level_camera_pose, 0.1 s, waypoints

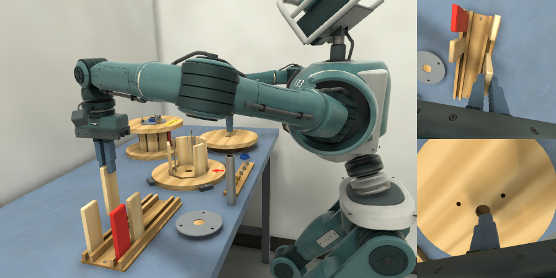R 79 344 1332, 0 100 0, 73 0 69, 0. L -240 244 655, 0 100 0, -94 0 33, 9. Base. Camera 424, -1 28 96, 100 5 0
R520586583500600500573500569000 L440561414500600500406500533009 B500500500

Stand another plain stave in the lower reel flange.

R520586583500600500573500568000 L444555431499600501405499532000
